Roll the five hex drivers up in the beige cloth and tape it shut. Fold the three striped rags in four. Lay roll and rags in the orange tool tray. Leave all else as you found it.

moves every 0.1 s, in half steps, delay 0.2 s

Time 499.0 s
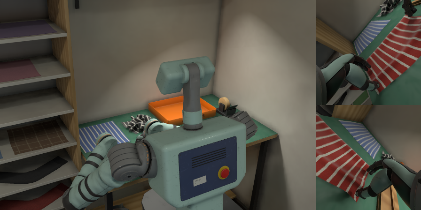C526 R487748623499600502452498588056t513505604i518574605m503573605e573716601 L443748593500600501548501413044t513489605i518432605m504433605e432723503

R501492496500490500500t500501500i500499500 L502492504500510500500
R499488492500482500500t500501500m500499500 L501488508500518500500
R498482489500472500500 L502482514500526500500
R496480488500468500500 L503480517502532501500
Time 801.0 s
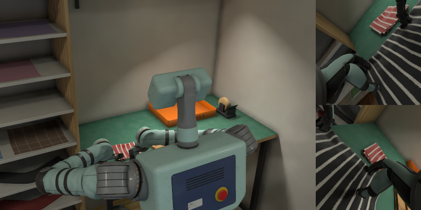C526 R481751600505600492452510587053t513507604i518572606m504572606e565704582 L443751577505599491548490413049t513492605i518430605m504430605e414696496

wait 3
Rm499502500 Lm500492500
Rt500504500i500497499m500498500 Lt500498499i500502500m500499500
R500498500i500499500m500499500 L500500500t500497500i500503501m500501500
R501496498t500510500i500495500m500497500 L500496500t500491499i500507500m500504500
R501492498t500502500i500499500m500499500 L500492500t500498500i500501500m500500501
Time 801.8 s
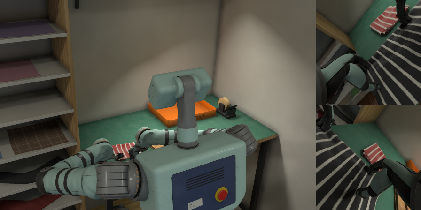C526 R481751600505600492452510587050t513508604i518570605m504571605e565704582 L443751577505599491548490413048t513491604i518431605m503429605e414696496

R501486498t500507500i500494500m500497500 L501488498t500501500m500501500
R502484497500498500500t500497500i500501500m500498500 L501486498502502501500m500501500
R502484494500494500500i500501500 L501486498502508501500
R499484492497484500500 L500484500503516502500
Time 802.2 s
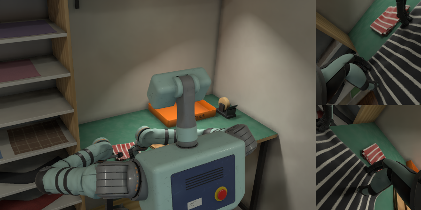C526 R481749600505599491452510587040t513515604i518566605m504569605e565703583 L443749577505599491547490413043t513488604i518433605m503431605e413696496

R496484488497476500500 L496484502505522503500
R496484485498470499500 L496486502506528502500
R496482485497466498500 L496486502508532503500
R496482485497464498500 L498484503509532501500
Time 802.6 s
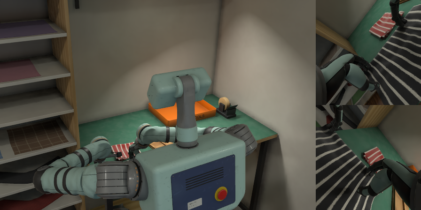C526 R480747599506599491443511581044t513511604i518568605m504568605e566702584 L442747577503600493538493408044t513489604i518432605m503432605e412694494

R494482484497464498500 L497484505509532501500
R494482484497464498500 L495486504509532501500
R497484483498464499500 L493486503507532500500
R497484483500466497500 L496486502507534500500
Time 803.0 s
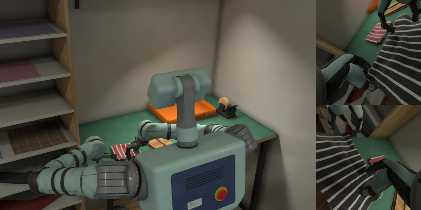C526 R479743595511599491421514560045t513511604i518568605m504568605e567699585 L441744579500600500511500401044t513489604i518432605m503432605e408692490

R494482484498466496500 L496486502508534499500
R494484481497464498500 L496486502508532499500
R492486480497466498500 L497488505508532499500
R487490476500468497500 L498492503510534497500
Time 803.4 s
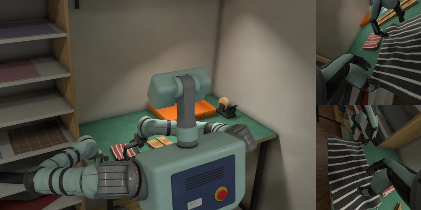C526 R478740592515599494410516540045t513511604i518568605m504568605e567697586 L440742580500600505488505401044t513489604i518432605m503432605e407690487

R482496473500468497500 L499496502511534495500
R481498472500468497500 L498498503511534495500
R479498471500468497500 L499500504511534495500
R479498471500470497500 L500502503512532494500
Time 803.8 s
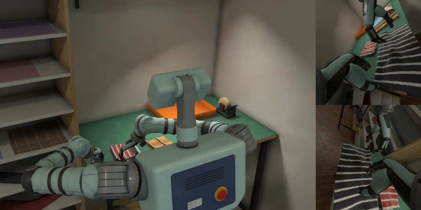C526 R474739586519598498402519512045t513511604i518568605m504568605e562696586 L439740581505599512461513409044t513489604i518432605m503432605e406689486

R479498468500470497500 L500500503512532494500
R479498468500470497500 L499500504510534493500
R479498471501470498500 L499502504510534493500
R480500469501470498500 L501500506510534493500
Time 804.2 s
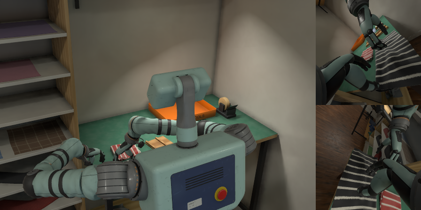C526 R469739580521598502403521488045t513511604i518568605m504568605e554695584 L439741583514597518440523423044t513489604i518432605m503432605e408695487

R480500469501470498500 L502500504509534491500
R479498471500470497500 L502500504507532490500
R482498473500472497500 L499500504506530492500
R488498479501480498500 L500500503503522495500
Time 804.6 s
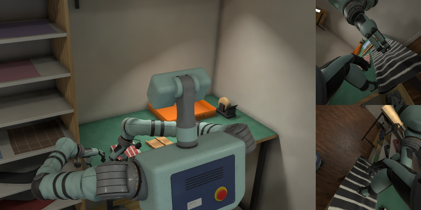C526 R464740574522597508409523466045t513511604i518568605m504568605e547695581 L439742584526595519425532443044t513489604i518432605m503432605e414699493

R493498485503488500500 L503496502502514497500
R499496492500494500500
hold
L502498497500500500500
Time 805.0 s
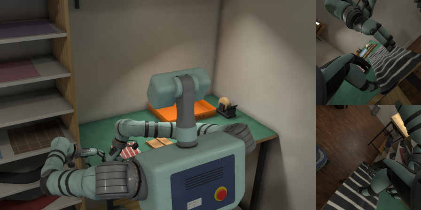C526 R461740570522597512415525454045t513511604i518568605m504568605e543694579 L439742585533593518419537456044t513489604i518432605m503432605e417700498

hold
hold
hold
hold
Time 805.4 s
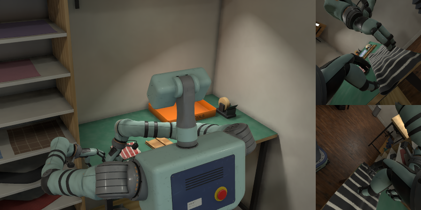C526 R461740570522597511415525454045t513511604i518568605m504568605e543694579 L439742585533593518419537456044t513489604i518432605m503432605e417700498

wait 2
R504496498
R505496496 L504496498 B501500500
R506498495 L506496495 B502500500
R507498493 L506496492 B504500500
R507496490 L508496489 B506500500
R508496489 L509498487 B507501500
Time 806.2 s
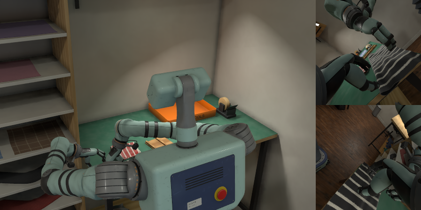C526 R462740570522597511415525454045t513511604i518568605m504568605e543695581 L439742585533593518419537456044t513489604i518432605m503432605e416700498

R510498485 L510498485 B508501500
R513498482 L513496482e490498486 B509500500
R514496480 L514496480 B511500500
R517496480 L517496480 B512501500
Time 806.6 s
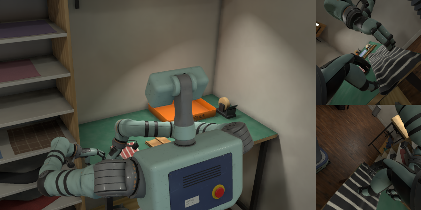C526 R461740570522597511415524454045t513511604i518568605m504568605e543695584 L438742585533593518419537456044t513489604i518432605m503432605e412700497

R516498477500500500500 L516498477 B513501500
R516498474 L516498474 B514501500
R517498476 L517496473 B515501500
R518498474 L520496472 B515501500
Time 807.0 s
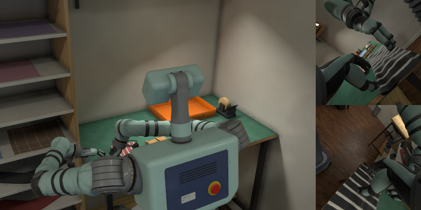C526 R461740570522597511415524454045t513511604i518568605m504568605e542696590 L439742584533593518419537455044t513489604i518432605m503432605e406701497

R520496472 L518496474 B515500500
R520496472 L520496472 B516500500
R520498472 L520496472 B517501500
R518498474 L520498472 B516501500
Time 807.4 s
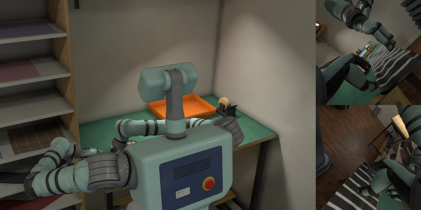C526 R462740569522597512415524454045t513511604i518568605m504568605e541697596 L439742584533593518419537455044t513489604i518432605m503432605e401702496

R518498471 L518498471 B516501500
R521496471 L519496469 B516501500
R520496472 L520496472 B516501500
R517498476 L518498474 B515501500
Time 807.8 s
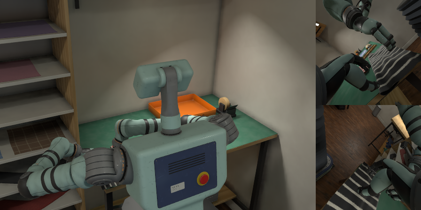C526 R461740570522597512415524454045t513511604i518568605m504568605e539697603 L439742584533593518419537456044t513489604i518432605m503432605e395702497

R516498477 L516498477 B514501500
R516496477 L516496477 B513501500
R516496477 L516496477 B512500500
R515496479 L515496479e495494489 B511500500
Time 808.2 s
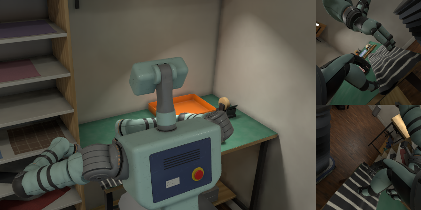C526 R461740570522597511415524454045t513511604i518568605m504568605e537698607 L438742585533593518419537455044t513489604i518432605m503432605e392702497

R514498483 L514496483 B510501500
R512498484 L510496485 B509501500
R508498486 L509498487 B508500500
R508496489 L508498489 B506500500
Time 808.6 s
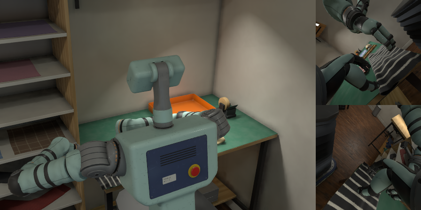C526 R462740570522597511415524454045t513511604i518568605m504568605e535698612 L439742585533593518419537456044t513489604i518432605m503432605e388701498

R509496491 L509496491 B505500500
L507496493
R504498498 B501500500
hold
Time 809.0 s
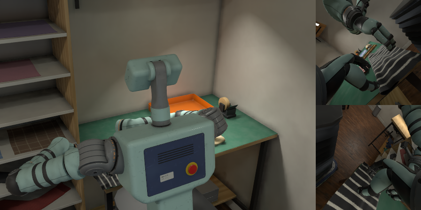C526 R461740570522597511415525454045t513511604i518568605m504568605e534698614 L439742585533593518419537456044t513489604i518432605m503432605e386701499

hold
hold
R492500494503500495500t500504500i500497500m500497500 L498498496502500497500t500496500i500503500m500503500
R480502486506500487500t500503500i500498500m500499500 L495498494506500492500t500497500i500502500m500501500
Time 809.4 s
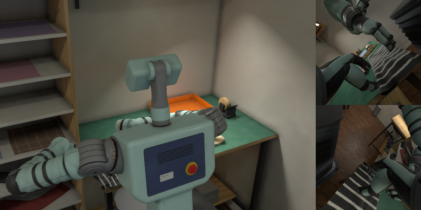C526 R462740570522597511415525454045t513511604i518568605m504568605e534698614 L439742585533593518419537456044t513489604i518432605m503432605e386701499

R466504479510500483500t500509500i500495500m500498500 L489498492508500486500t500491500i500505500m500502500
R456504472512500479500t500500501i500499500m500499500 L485500487510500483500t500499500i500501500
R455506470515500476500t500505500i500496500m500497500 L485500487511500481500t500494499i500504499m500503499
R456506472515500476500t500499500i500499500 L486502488511500481500t500502500i500501500m500502500
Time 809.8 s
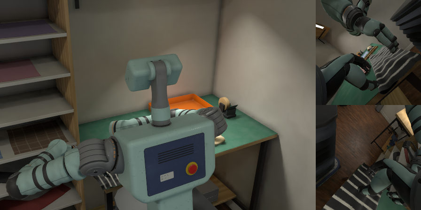C526 R456741567532593516418536456037t513516604i518565605m504566605e519693609 L437742583540589522422546458036t513484604i518436605m503434605e388705494

R461508475512500479500 L490504490509500484500
R468512480509498484500 L491508491508500486500i500499501
R480518486506498492500 L496516495504500491500
R495524494504500498500 L501522498
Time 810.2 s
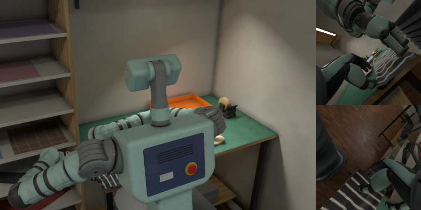C526 R447743561548584525426555460035t513516605i518563605m504564605e503688598 L434743581552581528429559462035t513484604i518437605m504436605e392711491

R501526498 L503526500
R503526500 L503526500
R503524500 L506524499
R504520501 L507522500
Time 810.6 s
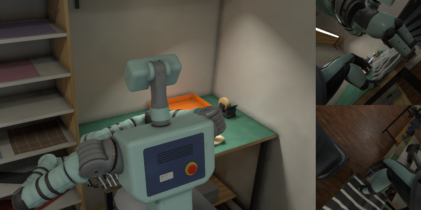C526 R445748560551582527428558461035t513515604i518563605m504563605e501690595 L433748581554579529431562462036t513485604i518436606m504436605e393714491

R510512503 L508512503
R514504505 L513502506
R515500506 L515498506
R515498506 L515498506
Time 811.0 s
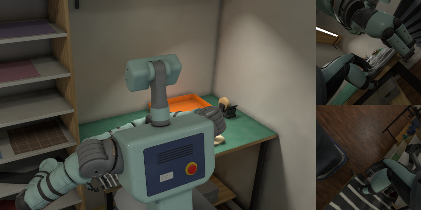C526 R446753561550582528428558461035t513515604i518563605m504563605e503693595 L434753582554579529431562462036t513485604i518436606m504436605e396717492

R515496506 L515496506
R513496506 L515496506
R511496505 L512494504
L507490500
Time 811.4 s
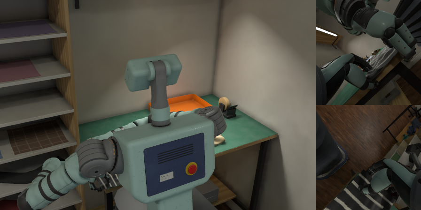C526 R449753562550582528428557461035t513515604i518563605m504563605e505693598 L437753583554579529431561462036t513485604i518436606m504436605e397717493

R504496501 L504488501
L503488500
R503496500 L503490500e495494504
Le495494504
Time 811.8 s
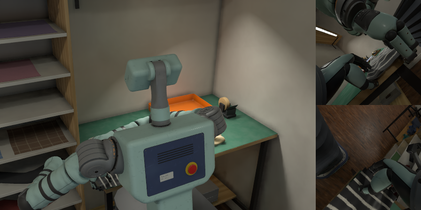C526 R450753563550582527428557461035t513515604i518563605m504563605e506693598 L438752584554579529431561462036t513485604i518436606m504436605e396717494

hold
L501496498
hold
L503496500
hold
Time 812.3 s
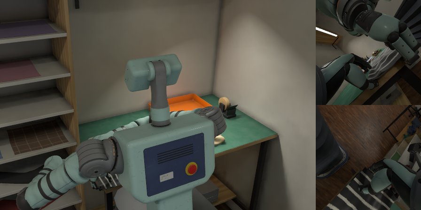C526 R450753563550582527428557461035t513515604i518563605m504563605e506693599 L438751584554579529431561462036t513485604i518436606m504436605e395716494

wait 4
Lt500495500i500506500m500505500
hold
Lt500499500i500506500m500505500
Lt500501500i500506500m500505500
L504496501i500506500m500505500
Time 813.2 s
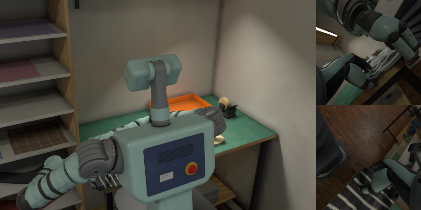C526 R450753563550582527428557461035t513515604i518563605m504563605e506693599 L438751584554579529431561462030t513483605i518441606m504440605e395716494

Li500507500m500505500
Li500507500m500505500
Li500507500m500505500
Li500507500m500505500
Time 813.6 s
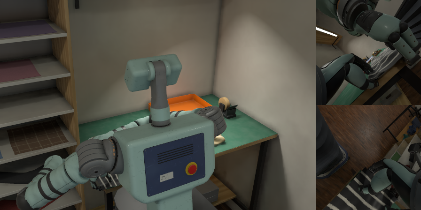C526 R450753563550582527428557461035t513515604i518563605m504563605e506693599 L439751584554579529431561462024t513485605i518450606m504447605e395716494

Li500507499m500505500
Li500508498m500505500
Lm500505500
Lm500505500
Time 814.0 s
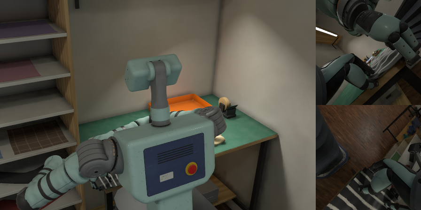C526 R450753563550582527428557461035t513515604i518563605m504563605e506693599 L439751584554579529431561462017t513485605i518458605m504453605e395716494

Lm500505500
Lm500506500
Lt500493499i499502499m500501499
Lt500487498i499505498m500502498
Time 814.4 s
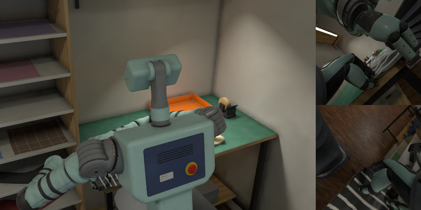C526 R450753563550582527428557461035t513515604i518563605m504563605e506693599 L439751584554579529431561462012t513485605i518462604m504459606e395716494

hold
L503496500
L503496500m500501500
L503496500t501490499
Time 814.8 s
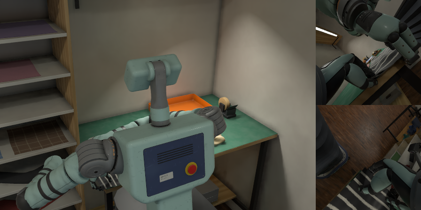C526 R450753563551582527428557461035t513515604i518563605m504563605e506693599 L438751584554579529431561462005t513481604i517466602m504461604e395716494

L501496498
Lm500501500
L501498498t500491498m500502500
L500498497t500491498
hold
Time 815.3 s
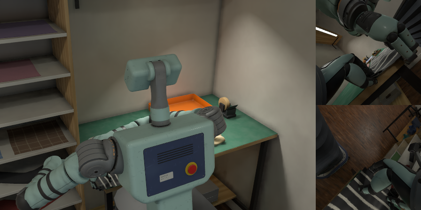C526 R450753563550582527428557461035t513515604i518563605m504563605e506693599 L438751583554579529431561462003t513479605i517465603m504462604e395716493

L500498497
L500498497t500492498
L500498497
L498500496
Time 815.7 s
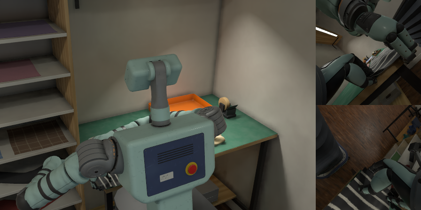C526 R450753563550582527428557461035t513515604i518563605m504563605e506693599 L437752583554579529431561462001t513477604i518463604m503463604e395716493

hold
Lt500492498i499505498m500502499
Lt500491498
Lt500490498i499506497
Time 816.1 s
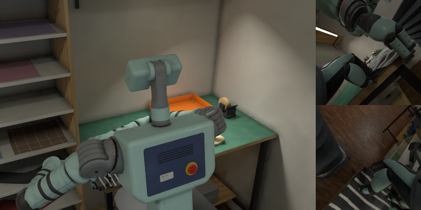C526 R450753563550582527428557461035t513515604i518563605m504563605e506693598 L437752583554579529431562462000t513475604i518462604m503463605e395716493

L501498498502500501500t500489497i499507497m501503499
Lt501488496i499508496m501504498
Lt501487496i498509496
Lt500486496
Lt500485495m500505497
L500500497t501484495i498510495
